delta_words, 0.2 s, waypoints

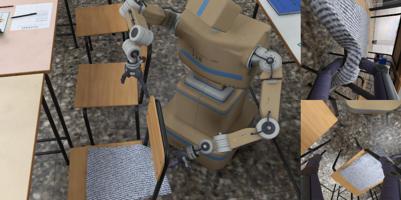R -88 1091 1040, 0 100 0, 79 0 -61, 126, tips 0 -74 146, 0 74 147. L 28 1324 765, -89 44 -13, -44 -90 -6, 1, tips 0 13 145, 0 -5 143. Camera 1800, -1 75 66, 100 1 0

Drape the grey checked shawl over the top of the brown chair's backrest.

R right 0 tipaway 0 L right 37 up 38 away 4 tipaway 1 cw 1 tipright 1 close 1t500477488i500525485
